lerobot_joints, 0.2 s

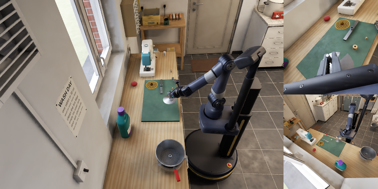R joints -20 3 118 -65 47 -80, 446 -19 217, 62 -49 -61, -61 -79 0, 9. Torso joints 511. Base. Camera 374 1144 1371, 19 -69 -70, -98 -16 -10
{"j1.pos": -19.7, "j2.pos": 3.0, "j3.pos": 117.8, "j4.pos": -65.1, "j5.pos": 47.4, "j6.pos": -80.4, "grip.pos": 8, "t1.pos": 511.4, "forward.pos": 0.0, "left.pos": 0.0, "turn_left.pos": 0.0}

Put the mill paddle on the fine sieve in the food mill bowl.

{"j1.pos": -29.1, "j2.pos": 3.5, "j3.pos": 116.0, "j4.pos": -63.0, "j5.pos": 51.2, "j6.pos": -80.2, "grip.pos": 0, "t1.pos": 511.5, "forward.pos": 0.0, "left.pos": 0.0, "turn_left.pos": 0.0}
